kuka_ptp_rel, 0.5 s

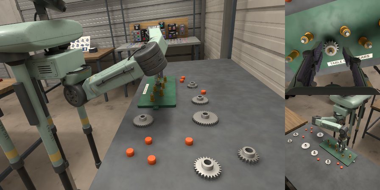R joints 15 110 -75 108 -66 97 -67, 542 305 72, 0 0 -100, -26 -97 0, 47. Torso joints 565. Base. Camera 639 -640 387, -19 89 -41, 98 16 -11

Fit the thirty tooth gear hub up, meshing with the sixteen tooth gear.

PTP_REL {A1 9.46, A2 -2.15, A3 2.02, A4 -4.72, A5 -2.14, A6 4.39, A7 -13.45}
